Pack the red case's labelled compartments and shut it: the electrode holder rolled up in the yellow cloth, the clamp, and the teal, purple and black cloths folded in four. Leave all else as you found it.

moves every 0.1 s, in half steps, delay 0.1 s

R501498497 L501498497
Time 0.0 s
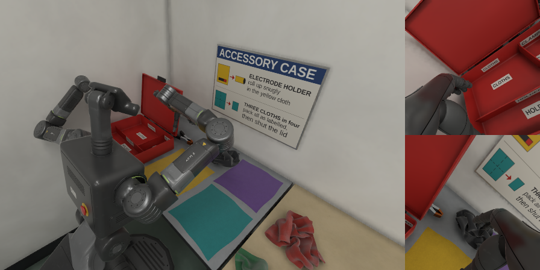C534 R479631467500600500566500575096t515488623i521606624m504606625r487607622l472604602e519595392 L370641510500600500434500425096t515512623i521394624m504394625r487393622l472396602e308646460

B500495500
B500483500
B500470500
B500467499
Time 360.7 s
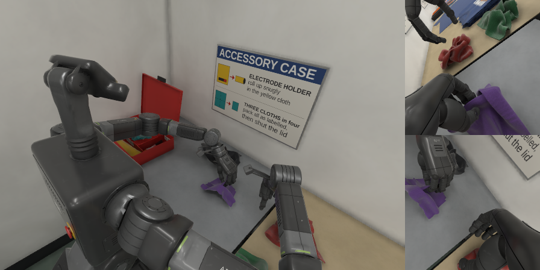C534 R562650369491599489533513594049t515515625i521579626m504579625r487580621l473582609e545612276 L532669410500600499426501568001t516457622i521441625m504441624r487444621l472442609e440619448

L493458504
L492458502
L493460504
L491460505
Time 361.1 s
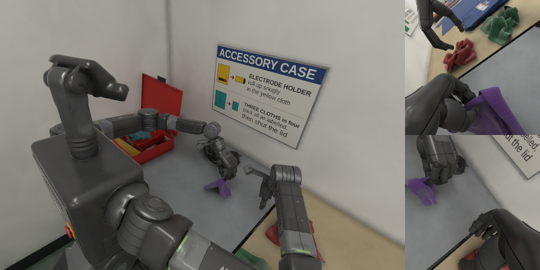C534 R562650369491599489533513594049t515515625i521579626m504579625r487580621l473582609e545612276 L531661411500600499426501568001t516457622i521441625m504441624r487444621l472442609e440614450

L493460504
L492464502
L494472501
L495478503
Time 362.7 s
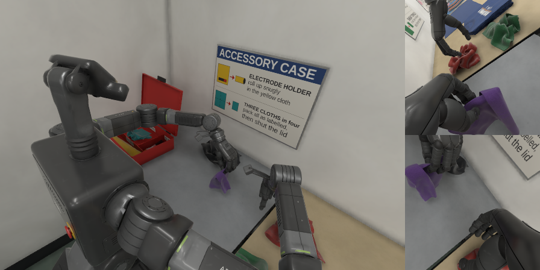C534 R562650370491599489533513594049t515515625i521579626m504579625r487580621l473582609e545612276 L530653412500600499426500568001t516457622i521441625m504441624r487444621l472442609e439611451

hold
hold
hold
hold
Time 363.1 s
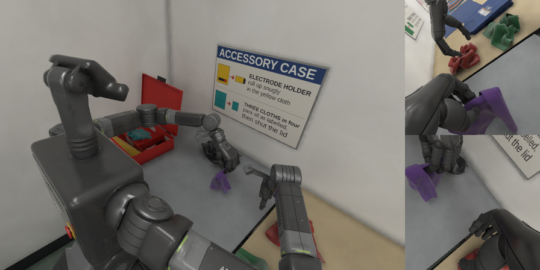C534 R562650369491599489533513594049t515515625i521579626m504579625r487580621l473582609e545612276 L530653412500600499426500568001t516457622i521441625m504441624r487444621l472442609e439611451

hold
hold
hold
hold
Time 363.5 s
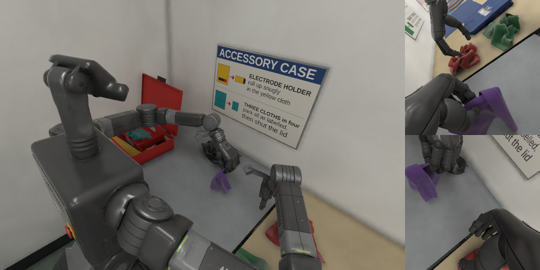C534 R562650370491599489533513594049t515515625i521579626m504579625r487580621l473582609e545612276 L530653412500600499426500568001t516457622i521441625m504441624r487444621l472442609e439611451

hold
hold
hold
hold
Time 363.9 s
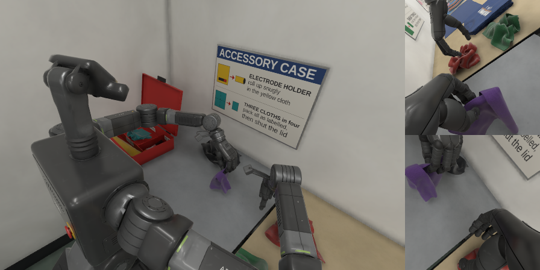C534 R562650370491599489533513594049t515515625i521579626m504579625r487580621l473582609e545612276 L530653412500600499426500568001t516457622i521441625m504441624r487444621l472442609e439611451

hold
L486494508
L475490517e482490516
L461486528503500501500
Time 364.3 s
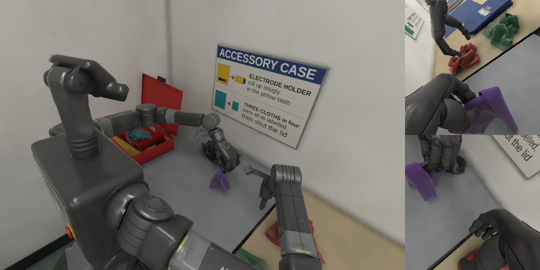C534 R562650369491599489533513594049t515515625i521579626m504579625r487580621l473582609e545612276 L528652414500600499426500568001t516457622i521441625m504441624r487444621l472442609e437610453

L453482535
L446480542
L444480546501500502500
L442480547
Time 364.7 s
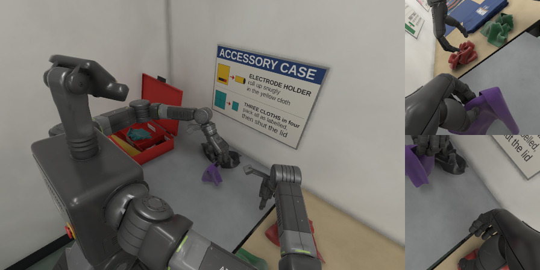C534 R562650370491599489533513594049t515515625i521579626m504579625r487580621l473582609e545612276 L517649422500600501426499567001t516457622i521441625m504441624r487444621l472442609e427608459

L441478545502502503500e446486526
L441478545
L441478545502500503500
L441480545
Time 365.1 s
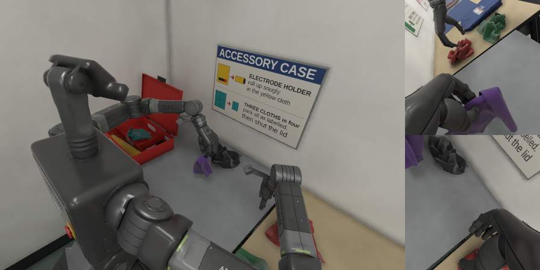C534 R562650369491599489533513594049t515515625i521579626m504579625r487580621l473582609e545612276 L506645432498600502427497568001t516457622i521441625m504441624r487444621l472442609e416606464

L441480545
L441482545501500502500
L441484545502500503500e449488512
L442484547e448486510
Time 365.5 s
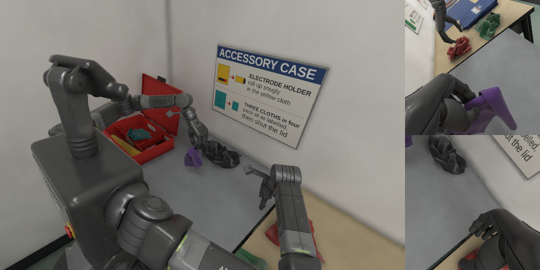C534 R562650370491599489533513594049t515515625i521579626m504579625r487580621l473582609e545612276 L494642441497600503426495568001t516457622i521441625m504441624r487444621l472442609e404605467

L441486545502500503500
L440486548
L439486546502502503500
L441488545
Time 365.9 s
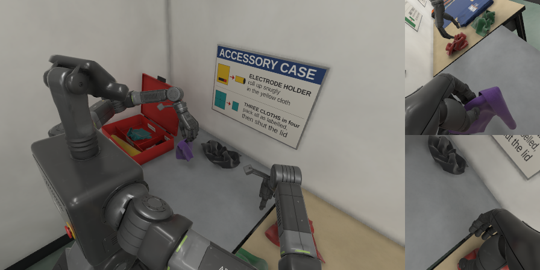C534 R562650369491599489533513594049t515515625i521579626m504579625r487580621l473582609e545612276 L483639450495600504426494567001t516457622i521441625m504441624r487444621l472442609e395604469

L441490545
L441492545504500502500
L439492546e450490498
L442490547
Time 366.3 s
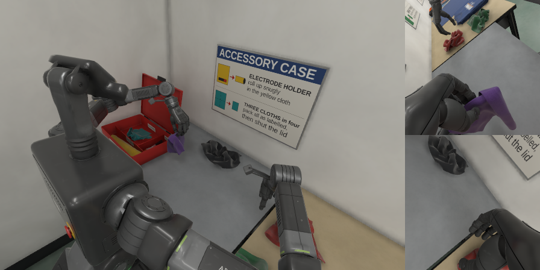C534 R562650370491599489533513594049t515515625i521579626m504579625r487580621l473582609e545612276 L470638461494600506427491568001t516457622i521441625m504441624r487444621l472442609e382604469

L440490548502500503500
L441490545
L441490545502502503500
L442490547
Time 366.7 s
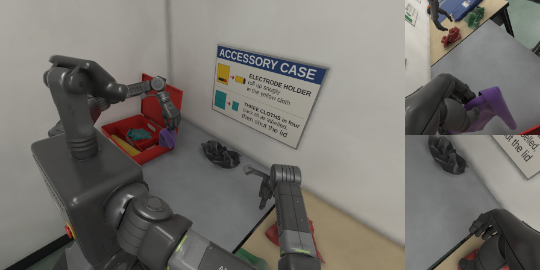C534 R562650370491599489533513594049t515515625i521579626m504579625r487580621l473582609e545612276 L457636471492599508428489568001t516457622i521441625m504441624r487444621l472442609e374603468

L442490547502500503500
L444492543
L450492537504500502500e473490493
L460494531
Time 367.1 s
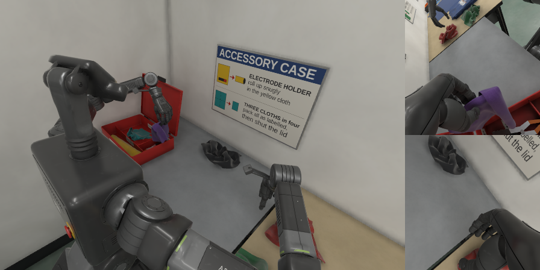C534 R562650370491599489533513594049t515515625i521579626m504579625r487580621l473582609e545612276 L447635479491599508428488568001t516457622i521441625m504441624r487444621l472442609e369603466

L470494523
L481496511
hold
hold
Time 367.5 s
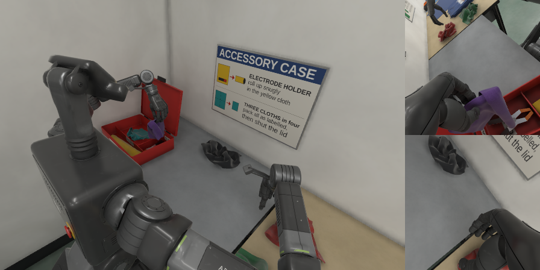C534 R562650370491599489533513594049t515515625i521579626m504579625r487580621l473582609e545612276 L442634483490599510428486568001t516457622i521441625m504441624r487444621l472442609e365602465

hold
hold
hold
L502498499
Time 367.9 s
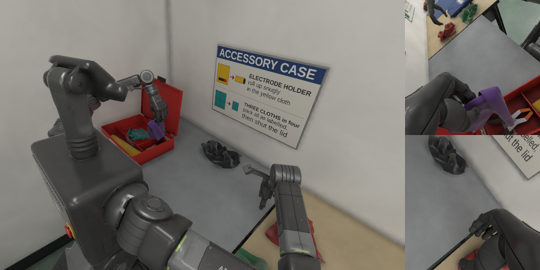C534 R562650370491599489533513594049t515515625i521579626m504579625r487580621l473582609e545612276 L442634483490599510428486568001t516457622i521441625m504441624r487444621l472442609e365602465

hold
hold
L499498498
hold
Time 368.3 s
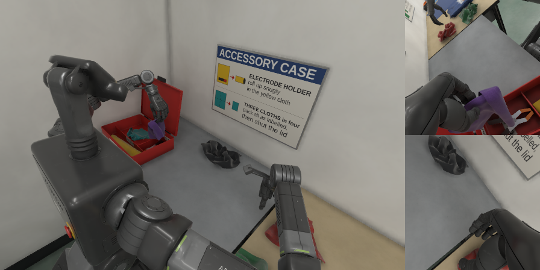C534 R562650370491599489533513594049t515515625i521579626m504579625r487580621l473582609e545612276 L442634483490599510428486568001t516457622i521441625m504441624r487444621l472442609e365602466

hold
hold
hold
hold
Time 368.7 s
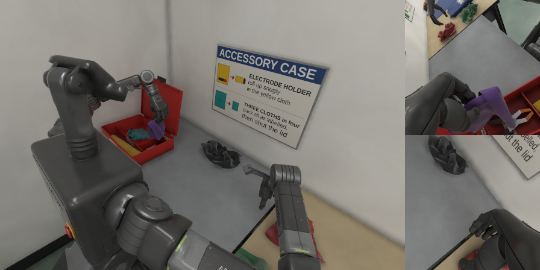C534 R562650370491599489533513594049t515515625i521579626m504579625r487580621l473582609e545612276 L442634483490599510428486568001t516457622i521441625m504441624r487444621l472442609e365602466

hold
hold
hold
hold
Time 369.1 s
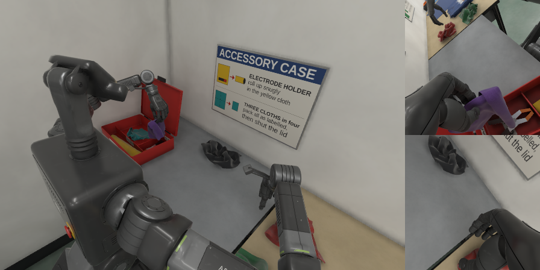C534 R562650370491599489533513594049t515515625i521579626m504579625r487580621l473582609e545612276 L442634483490599510428486568001t516457622i521441625m504441624r487444621l472442609e365602466

hold
hold
hold
hold
hold
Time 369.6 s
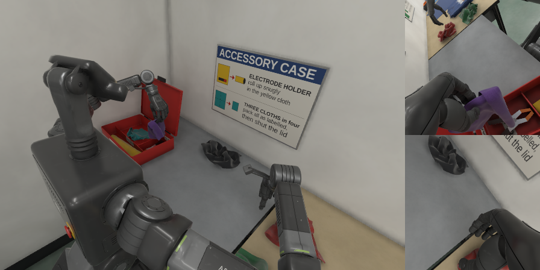C534 R562650370491599489533513594049t515515625i521579626m504579625r487580621l473582609e545612276 L442634483490599510428486568001t516457622i521441625m504441624r487444621l472442609e365602466

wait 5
L496504500
L493510504499502498500
L491516508
L489520509499500498500
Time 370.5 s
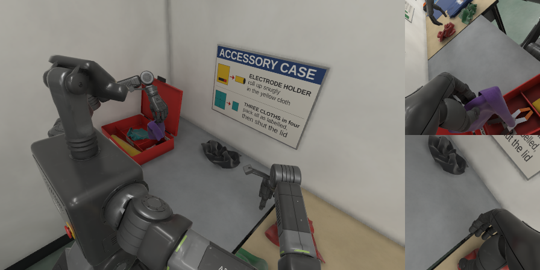C534 R562650370491599489533513594049t515515625i521579626m504579625r487580621l473582609e545612276 L442635484491599509428487569001t516457622i521441625m504441624r487444621l472442609e365602465

L486524511498500497500
L484526512496500498500
L484528512496502498500
L487528513
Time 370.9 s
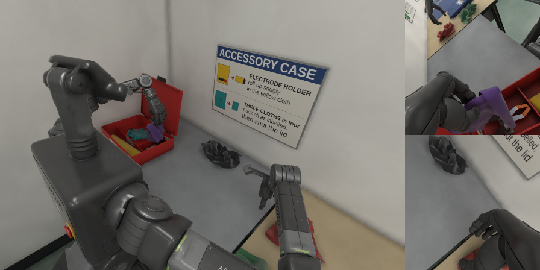C534 R562650370491599489533513594049t515515625i521579626m504579625r487580621l473582609e545612276 L439641486492599507428490569001t516457622i521441625m504441624r487444621l472442609e363604465

L488528512498500497500
L487528510498500497500
L486530511497500495500
L486528511495500496500
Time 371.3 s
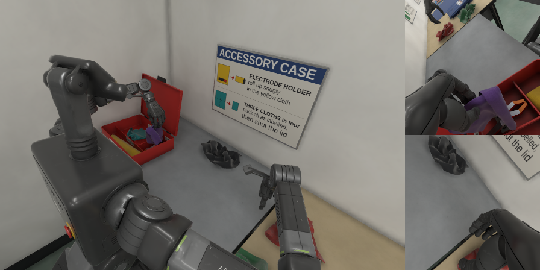C534 R562650370491599489533513594049t515515625i521579626m504579625r487580621l473582609e545612276 L437647488495600505429492570001t516457622i521441625m504441624r487444621l472442609e361607464

L486526511495500496500
L487524513
L483522515498500497500
L480518517
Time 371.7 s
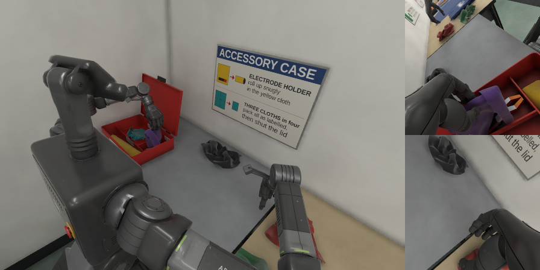C534 R562650370491599489533513594049t515515625i521579626m504579625r487580621l473582609e545612276 L434653491497600503429496570001t516457622i521441625m504441624r487444621l472442609e360609463

L476514519499500498500
L477512521r500501500e497496499
L477514521499500498500
L477514521
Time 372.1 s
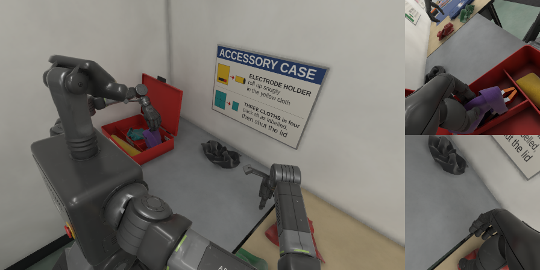C534 R562650370491599489533513594049t515515625i521579626m504579625r487580621l473582609e545612276 L429657495499600501429498570001t516457622i521441625m504441624r487445621l472442609e359610463

L476514522499500498500
L477512521
L476514519
L478516518
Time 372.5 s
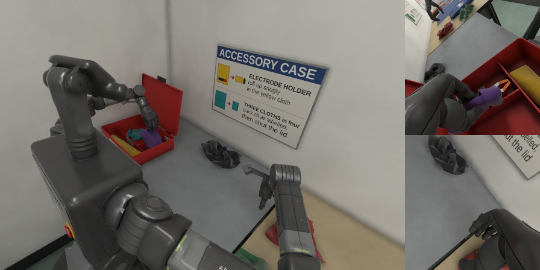C534 R562650370491599489533513594049t515515625i521579626m504579625r487580621l473582609e545612276 L424661500500600501429499570001t516457622i521441625m504441624r487445621l472442609e359611463

L479516520500500500500
L481518519
L481518519
L480518517
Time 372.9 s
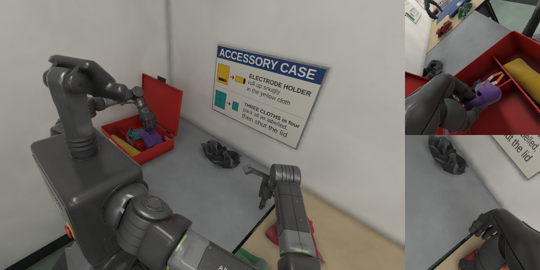C534 R562650370491599489533513594049t515515625i521579626m504579625r487580621l473582609e545612276 L420665505500600501429500570001t516457622i521441625m504441624r487445621l472442609e360612463

L480518517
L479518520500500500500
L479518520
L479518520
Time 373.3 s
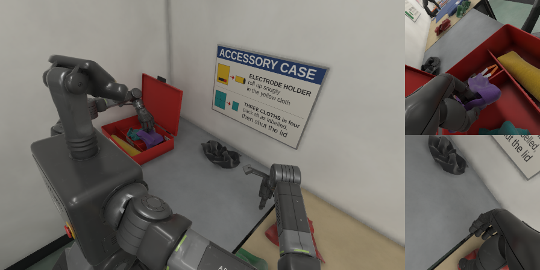C534 R562650370491599489533513594049t515515625i521579626m504579625r487580621l473582609e545612276 L416668508500600500428500570001t516457622i521441625m504441624r487445621l472442609e362613464

L480518517
L480518517
L480516517
L483514515
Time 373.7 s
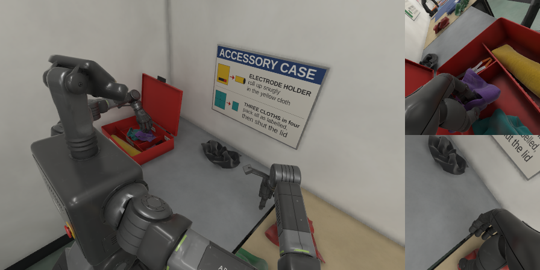C534 R562650370491599489533513594049t515515625i521579626m504579625r487580621l473582609e545612276 L412673512500600500429500570001t516457622i521441625m504441624r487445621l472442609e364615464

L487512513
L489508509
L495504503
hold
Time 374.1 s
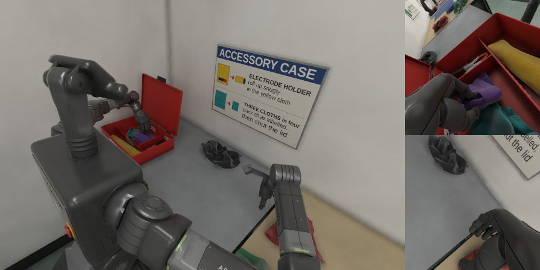C534 R562650370491599489533513594049t515515625i521579626m504579625r487580621l473582609e545612276 L409675515500600500429500570001t516457622i521441625m504441624r487445621l472442609e367616465

hold
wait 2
L498498501
L497500502
L497502502
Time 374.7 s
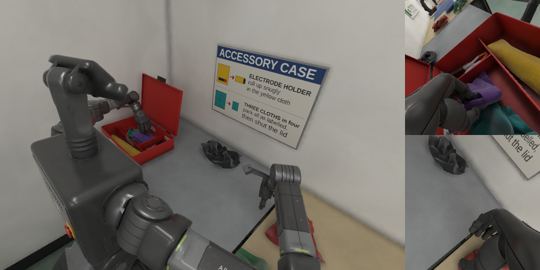C534 R562650370491599489533513594049t515515625i521579626m504579625r487580621l473582609e545612276 L409675515500600500429500570001t516457622i521441625m504441624r487445621l472442609e368616465

L495504503
L493506504
L493506504
L493506504
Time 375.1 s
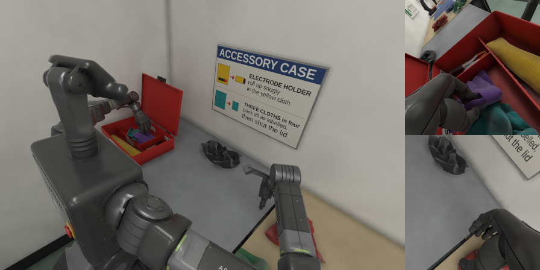C534 R562650370491599489533513594049t515515625i521579626m504579625r487580621l473582609e545612276 L408677516500600500429500570001t516457622i521441625m504441624r487445621l472442609e369617465

L496506505
L494506506
L493506504
L493506504
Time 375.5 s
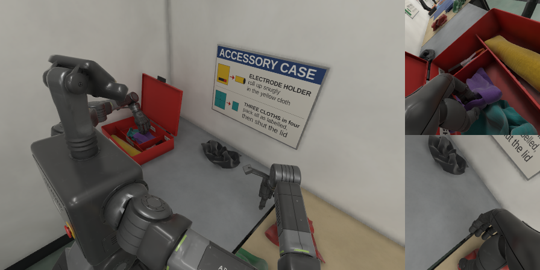C534 R562650370491599489533513594049t515515625i521579626m504579625r487580621l473582609e545612276 L407678517500600500429500570001t516457622i521441625m504441624r487445621l472442609e371617466

L495506503
L495504503500498500500
hold
L498498501500500500500
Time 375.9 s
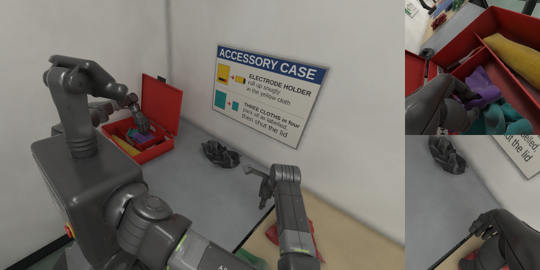C534 R562650370491599489533513594049t515515625i521579626m504579625r487580621l473582609e545612276 L406680518500600500428500570001t516457622i521441625m504441624r487445621l472442609e373618466

hold
hold
hold
Lt501489496i499509497m500502500r500499500
Lt500501500i500501499m500496501r500493501l500493501
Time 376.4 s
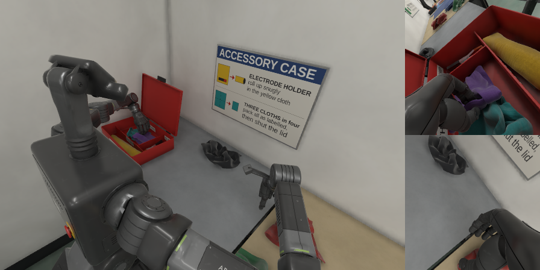C534 R562650370491599489533513594049t515515625i521579626m504579625r487580621l473582609e545612276 L406680519500600500428500570001t516457622i521441625m504441624r487445621l472442609e374618466

Lt499516502i500490500m500488501r500488500l498486501
Lt499523502i500485500m500485501r500484500l499485500
Lt499521502i500485501l501491500
Li500492500r500492500l502493499
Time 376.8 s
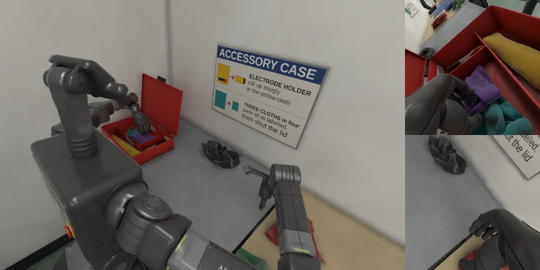C534 R562650370491599489533513594049t515515625i521579626m504579625r487580621l473582609e545612276 L406680519500600500428500570029t515474624i521430625m504428625r487431622l471428610e374618466

Lt500504500
hold
Ll500499500
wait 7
L497494499t500501500r500499500l500499500
L495488503501500502500t500502500i500499500m500499500r500498500l500498500
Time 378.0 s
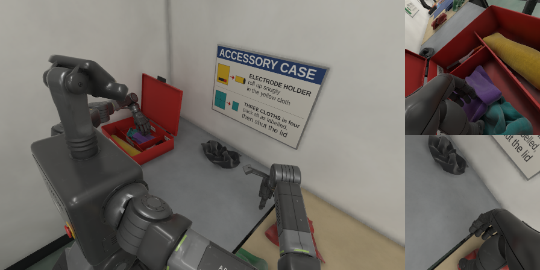C534 R562650370491599489533513594049t515515625i521579626m504579625r487580621l473582609e545612276 L406680519500600500428500570040t515480624i521425625m504425625r487425622l473423609e374618466

L491480508
L489476509504500502500t500502500i500498500m500498500r500498500l500498500
L487472510505500504500
L488470507505500504500
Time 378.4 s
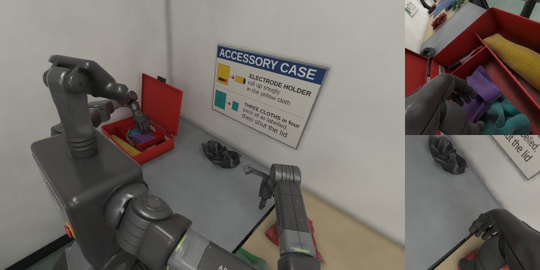C534 R562650370491599489533513594049t515515625i521579626m504579625r487580621l473582609e545612276 L404677520499600501428498570043t515482624i521424625m504424625r487423622l473421609e375616466

L491468505505500504500
L493468504506500506500
L496466500503498505500e482476497
L500466496503498505500t500501500i500499500m500499500r500499500l500499500
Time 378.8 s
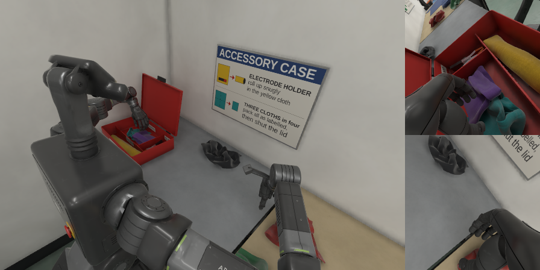C534 R562650370491599489533513594049t515515625i521579626m504579625r487580621l473582609e545612276 L402670522495600505428493569045t515483624i521423625m504423625r487423622l473421609e371612466

L502466492502496503500
L505466490503496501500t500502500
L505466490503494501500t500501500
L507466489502494503500t500501500i500499500m500499500r500499500l500499500
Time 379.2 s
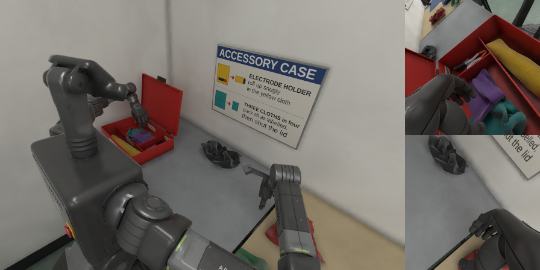C534 R562650370491599489533513594049t515515625i521579626m504579625r487580621l473582609e545612276 L403664521493600507427490568046t515484624i521423625m504422626r487422622l473420609e367609466

L507466489
L507466489501496502500t500501500i500499500
L505470490503496501500
L505472490503496501500i500499500m500499500r500499500l500499500
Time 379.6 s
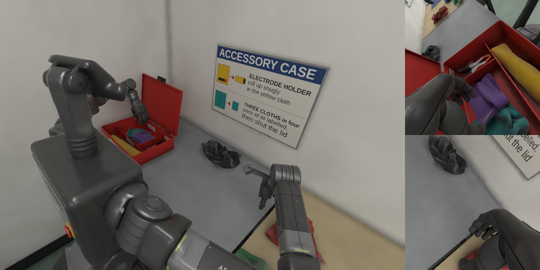C534 R562650370491599489533513594049t515515625i521579626m504579625r487580621l473582609e545612276 L404658519491599508425488565048t515485624i521422625m504422626r487421622l472419609e363607465

L504476491501496502500
L503482493
L502490496
hold
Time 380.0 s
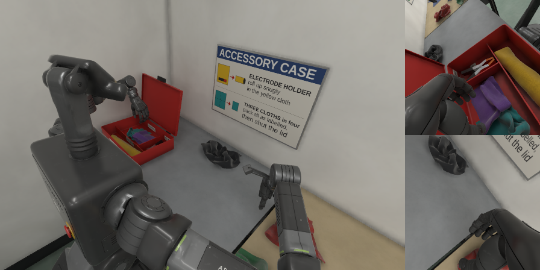C534 R562650370491599489533513594049t515515625i521579626m504579625r487580621l473582609e545612276 L405653517489599509423486563049t515485624i521421625m504421626r487420622l472418609e360606464

hold
R499498505 L510496489500496500500t500501500
R498498515502500499500t500499500i500501500m500501500 L522492478500490500500t500502500i500499500m500499499r501499500l500499500
R495500526502502499500 L531490467499486498500
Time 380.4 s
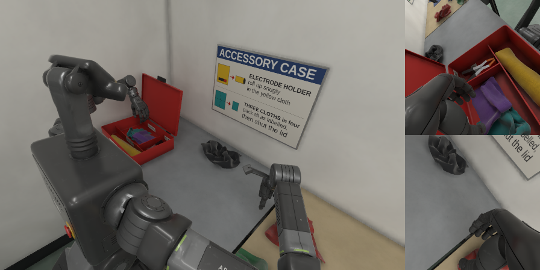C534 R562650371491599489533513594049t515514625i521579626m504579625r487580621l473582609e545613278 L406653516489599508422486561050t515485624i521421625m504421626r487420622l472418609e359606463

R494500532r500501500l500501500 L540488457499482498500t500502500i500498500m500498500r500498500l500498500
R494500536501502497500 L548486452499478498500
R493500539t500499500i500501500 L552484447501476497500t500502500i500498500m500498500r500498500l500498500
R493502542502502499500 L554486446500476496500m500499500e474492488
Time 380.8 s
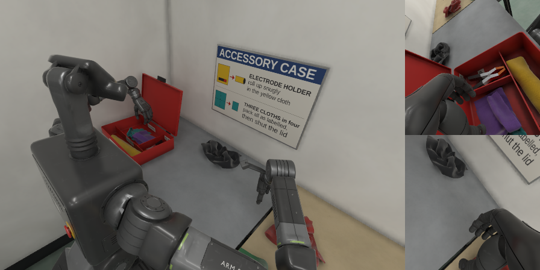C534 R560650378492599490534512593051t515514625i521580626m504580625r487580621l473583609e548616285 L415650507489599506414487550053t515487624i521419625m504419625r487419622l472416609e353606461

R493500542502502499500m500501500r500501500l500501500 L552486447498478497500i500498500m500498500r500498500l500499500
R493500542502504499500 L552486447498478497500
R494500541t500499500i500501500m500501500 L554486451499478498500t501502500i500498500m500498500r500498500l500499500
R494500541502502496500 L558488453499476498500
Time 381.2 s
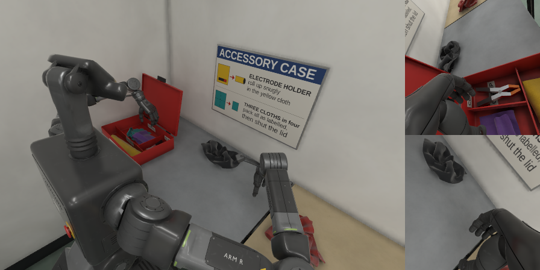C534 R559651386492599491536511593052t515513625i521580626m504581625r487581621l472583609e550618291 L425648498490599504408489537056t514489624i521417625m504417625r488417622l472415609e350605459

R493500542502502496500m500501500r500501500 L560488457498476497500l500499500
R493500542 L560490459498476497500t500501500
R493500542502502499500t500499500i500501500l500501500 L562492463501478497500
R494500541502504499500 L565492468501478497500e523494512
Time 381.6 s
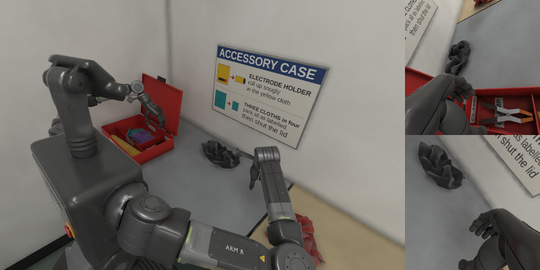C534 R558651396494599492537510592054t515512625i521581626m504582625r487582621l472584609e551621303 L439646488491600502402491519059t515490624i521416625m504416625r488416622l472413609e353605461

R493500539m500501500r500501500l500501500 L567494471501476497500
R492500540501502497500 L569494475499476498500
R492500540502502496500t500499500i500501500 L571496478499476498500
R493500542 L571498483501476497500
